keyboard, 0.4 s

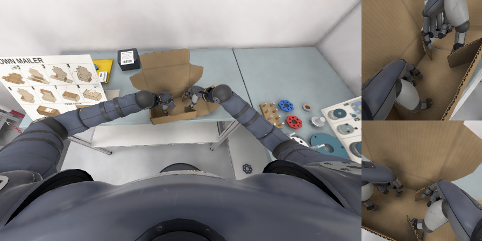R 36 550 381, -45 89 -9, -18 1 98, 35, tips 15 12 124, 15 81 125, 6 43 74, -10 40 66, -21 39 59. L -62 584 363, 13 99 -5, -34 0 -94, 34, tips 15 -11 124, 15 -79 125, 6 -43 74, -10 -40 66, -21 -39 60. Base. Head -2 64. Camera 1451, 0 90 44, 100 0 0

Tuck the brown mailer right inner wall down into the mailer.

R> a6 s1 j1 z18 thumb 0 -8 0 index 1 7 0 L> x17 thumb 0 -1 1 index 0 -2 0
